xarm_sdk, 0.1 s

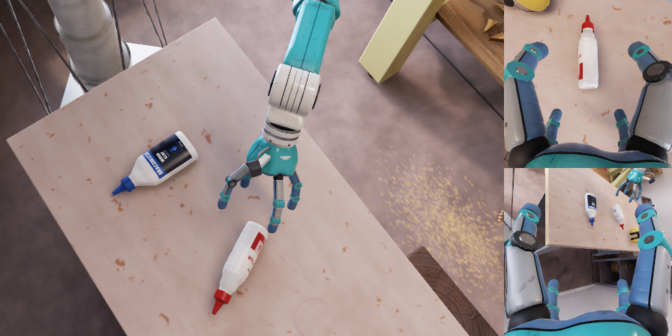R 431 -103 316, -9 82 -56, 98 16 8, 126, tips 0 -73 123, 72 0 123, 0 72 123, -72 0 123. L 515 516 133, 65 -15 -74, 26 -87 41, 116, tips 0 65 123, 64 0 123, 0 -64 123, -65 0 123. Camera 860 553 1209, -35 -5 -93, -16 99 1
right.set_servo_cartesian([430.9, -102.9, 316.0, 171.9, -55.6, 105.8])
right.set_gripper_position(850)
right.move_thumb(0.0, -72.5, 123.2)
right.move_index(72.4, 0.0, 123.3)
right.move_middle(0.0, 72.4, 123.3)
right.move_ring(-72.4, 0.0, 123.3)
left.set_servo_cartesian([514.8, 515.9, 133.5, 151.1, -32.1, 33.1])
left.set_gripper_position(779)
left.move_thumb(0.0, 64.6, 123.2)
left.move_index(64.1, 0.0, 123.2)
left.move_middle(0.0, -64.4, 123.4)
left.move_ring(-64.8, 0.0, 123.4)

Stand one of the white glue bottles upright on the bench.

right.set_servo_cartesian([430.9, -103.0, 316.0, 171.9, -55.6, 105.9])
left.set_servo_cartesian([524.3, 503.1, 133.3, 160.3, -30.3, 30.3])
left.set_gripper_position(780)
left.move_thumb(0.0, 64.2, 123.3)
left.move_index(64.5, 0.0, 123.1)
left.move_middle(0.0, -65.2, 123.0)
left.move_ring(-65.2, 0.0, 123.1)
